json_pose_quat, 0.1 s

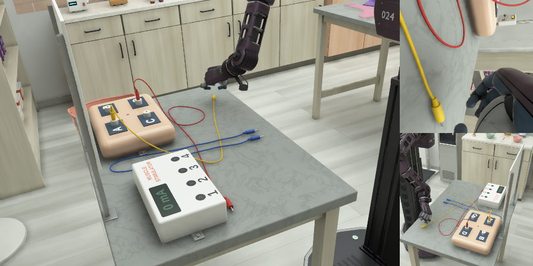R 290 -568 42, -27 -60 -75, 89 -45 4, 13, tips 15 21 90, 14 58 92, 6 37 62, -8 34 55, -18 33 50. Base. Camera 879 560 582, -36 -79 -49, -89 46 -9
{"arm": {"position": [0.290, -0.568, 0.042], "rotation": [0.200, 0.802, 0.482, -0.289], "gripper": 0.013, "thumb": [0.015, 0.021, 0.090], "index": [0.014, 0.058, 0.092], "middle": [0.006, 0.037, 0.062], "ring": [-0.008, 0.034, 0.055], "little": [-0.018, 0.033, 0.050]}, "base": [0.000, 0.000, 0.000]}

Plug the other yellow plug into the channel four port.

{"arm": {"position": [0.290, -0.570, 0.035], "rotation": [0.196, 0.809, 0.472, -0.291], "gripper": 0.014, "thumb": [0.014, 0.021, 0.090], "index": [0.015, 0.058, 0.091], "little": [-0.017, 0.033, 0.049]}}
